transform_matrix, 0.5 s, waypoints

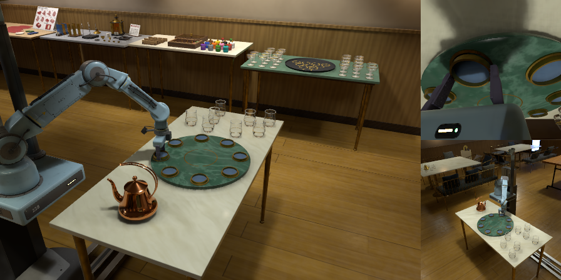R 400 500 40, 0 1 -100, -25 97 1, 68. Base. Camera 1135 -688 827, -34 82 -47, 92 38 0
matrix: -0.968 -0.250 -0.003 0.400 -0.250 0.968 0.006 0.500 0.001 0.007 -1.000 0.040; gripper: 0.068
base: 0.000 0.000 0.000

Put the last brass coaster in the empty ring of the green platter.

matrix: -0.968 -0.249 -0.002 0.400 -0.249 0.968 0.007 0.502 0.000 0.007 -1.000 0.035; gripper: 0.072
